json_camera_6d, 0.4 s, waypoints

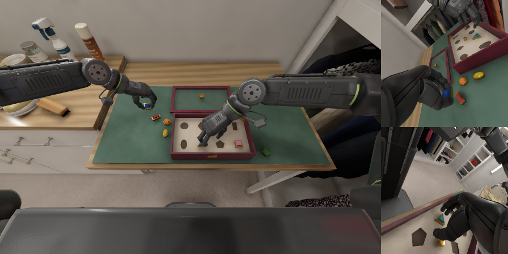R 72 43 493, -3 55 84, -91 33 -25, 39, tips 12 12 104, 20 63 105, 5 63 105, -8 34 52, -18 33 47. L -167 -82 557, 3 52 85, -94 30 -15, 18, tips 12 -22 105, 20 -52 105, 5 -53 105, -8 -34 48, -18 -35 44. Base. Head 0 57. Camera 538, 0 -54 -84
{"right": {"position": [0.072, 0.043, 0.493], "rotation": [0.412, 0.770, -0.488, -0.911, 0.330, -0.249], "gripper": 0.039, "thumb": [0.012, 0.012, 0.104], "index": [0.020, 0.063, 0.105], "middle": [0.005, 0.063, 0.105], "ring": [-0.008, 0.034, 0.052], "little": [-0.018, 0.033, 0.047]}, "left": {"position": [-0.167, -0.082, 0.557], "rotation": [0.337, 0.796, -0.502, -0.941, 0.301, -0.154], "gripper": 0.018, "thumb": [0.012, -0.022, 0.105], "index": [0.020, -0.052, 0.105], "middle": [0.005, -0.053, 0.105], "ring": [-0.008, -0.034, 0.048], "little": [-0.018, -0.035, 0.044]}, "base": [0.000, 0.000, 0.000], "head": [-0.001, 1.000]}

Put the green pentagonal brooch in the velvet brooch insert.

{"right": {"position": [0.205, 0.046, 0.481], "rotation": [0.135, 0.836, -0.531, -0.990, 0.094, -0.104], "gripper": 0.039, "thumb": [0.012, 0.013, 0.104], "index": [0.020, 0.065, 0.105], "middle": [0.005, 0.065, 0.105], "ring": [-0.008, 0.034, 0.055], "little": [-0.018, 0.033, 0.049]}, "left": {"position": [-0.034, -0.051, 0.539], "rotation": [-0.198, 0.827, -0.527, -0.980, -0.147, 0.137], "gripper": 0.004, "thumb": [0.013, -0.036, 0.101], "index": [0.019, -0.045, 0.103], "middle": [0.005, -0.049, 0.103], "ring": [-0.008, -0.035, 0.048], "little": [-0.018, -0.035, 0.043]}, "base": [0.000, 0.000, 0.000], "head": [-0.001, 1.000]}
